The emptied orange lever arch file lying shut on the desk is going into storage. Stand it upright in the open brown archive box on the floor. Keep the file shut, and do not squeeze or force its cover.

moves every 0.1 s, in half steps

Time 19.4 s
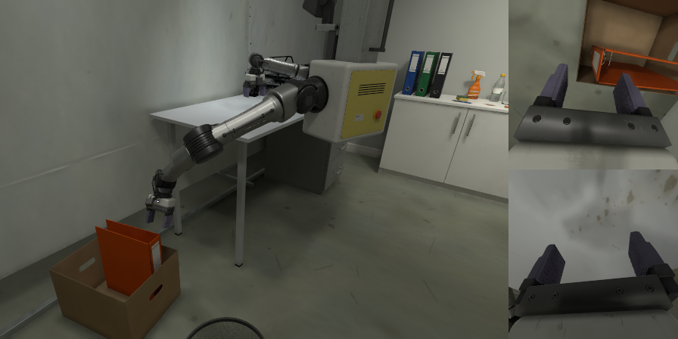C524 R501576658500600500581500558094e581545660 L411674497485593466407499537072e461581470

L552436506
L530466504
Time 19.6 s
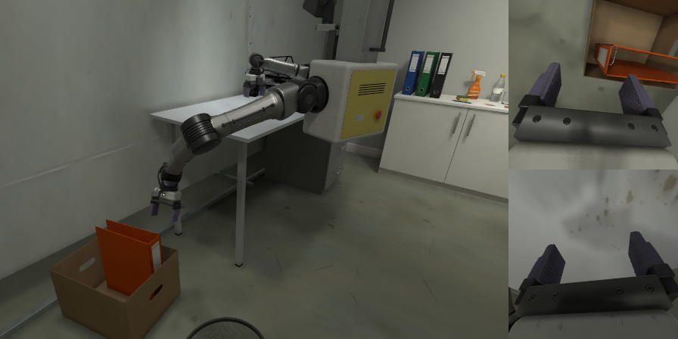C524 R501576658500600500581500558094e581545660 L416668498485593466407499537090e460571466

hold
hold
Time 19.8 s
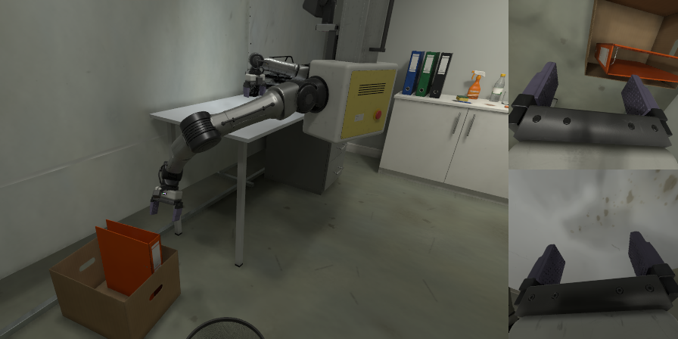C524 R501576659500600500581500558094e581545660 L416668498486593466407499537094e459570465

hold
hold
hold
